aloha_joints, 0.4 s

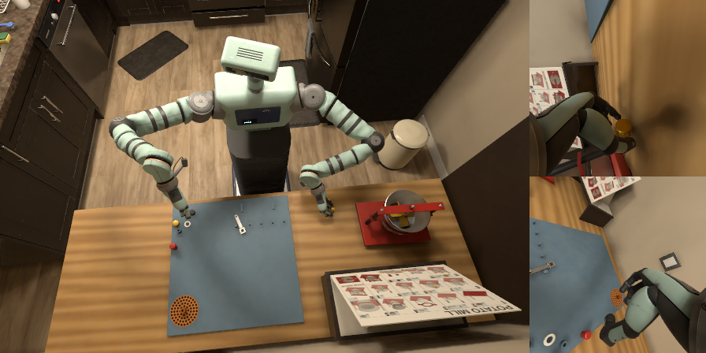R joints 87 88 -49 108 118 -92 45, 508 -294 286, 3 -14 -99, 91 42 -3, 28, tips 13 12 90, 13 67 92, 5 36 62. L joints 64 63 -76 125 59 -122 95, 478 284 17, 13 69 -71, -98 19 0, 23, tips 13 -15 104, 13 -64 105, 5 -36 62. Torso joints 227. Base. Camera 847 -36 1207, -43 3 -90, 10 99 -1
[1.119, 1.107, -1.333, 2.189, 1.028, -2.128, 1.665, 0.28, 0.013, -0.015, 0.104, 0.013, -0.064, 0.105, 0.005, -0.036, 0.062, 1.514, 1.528, -0.862, 1.884, 2.068, -1.607, 0.781, 0.34, 0.013, 0.012, 0.090, 0.013, 0.067, 0.092, 0.005, 0.036, 0.062, 0.227, 0.000, 0.000, 0.000]

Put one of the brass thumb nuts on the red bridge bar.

[1.119, 1.107, -1.333, 2.188, 1.029, -2.128, 1.665, 0.17, 0.013, -0.021, 0.104, 0.013, -0.057, 0.105, 0.005, -0.036, 0.062, 1.514, 1.528, -0.862, 1.884, 2.068, -1.607, 0.781, 0.35, 0.012, 0.011, 0.090, 0.013, 0.067, 0.092, 0.005, 0.037, 0.062, 0.227, 0.000, 0.000, 0.000]
